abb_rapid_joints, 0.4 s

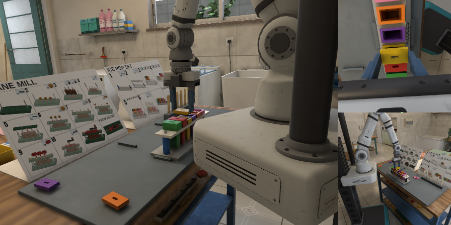R joints -10 21 138 0 20 72, 402 62 961, 0 0 -100, -88 -48 0, 53. Torso joints 589. Base. Camera -287 516 1171, 83 -49 -26, -52 -86 -5
MoveAbsJ [-10.3,21.4,138.0,0.0,20.4,71.7], vmax, fine, tool0;
g_MoveTo 53.0;
Set_torso [588.6];
Set_base [0.0,0.0,0.0];

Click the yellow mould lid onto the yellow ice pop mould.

MoveAbsJ [-10.1,25.3,137.9,0.1,16.5,71.4], vmax, fine, tool0;
g_MoveTo 44.0;
